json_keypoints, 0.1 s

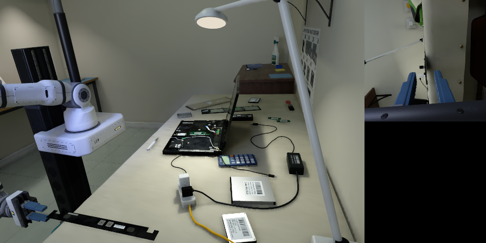R 270 -420 2, 100 7 0, 1 -1 -100, 28. Base. Camera 962 -798 505, -39 85 -35, 92 39 -9
{"arm": {"points": [150.6, -428.4, 1.1, 270.2, -419.7, 25.8, 270.4, -420.4, -22.6]}, "base": [0.0, 0.0, 0.000]}

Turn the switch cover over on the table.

{"arm": {"points": [155.2, -428.1, 1.1, 274.8, -419.4, 25.6, 275.0, -420.1, -22.7]}, "base": [0.1, 0.0, 0.000]}
